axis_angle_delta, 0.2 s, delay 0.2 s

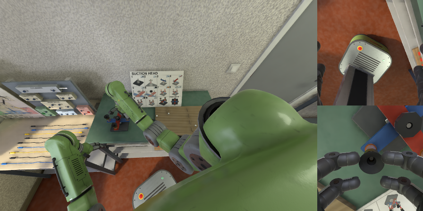R 557 -91 117, 0 0 -100, 96 27 0, 24, tips 19 -19 130, 18 21 130, -18 21 130, -18 -21 130. L 436 191 69, 0 0 -100, 48 -88 0, 126, tips 18 74 147, 18 -74 147, -18 -74 147, -18 74 147. Base. Head -35 52. Camera 96 -42 746, 51 -36 -79, -57 -82 0

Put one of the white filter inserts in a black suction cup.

right position: -4.0 -7.6 1.3; rotation: -0.21 0.97 -0.11 0.2; gripper: 2.2; thumb: 0.0 0.0 0.0; index: 0.0 -0.4 -0.1; middle: 0.0 -0.3 -0.1; ring: 0.0 0.3 -0.1
left position: 0.0 0.0 0.0
base: 0.0 0.0 0.0
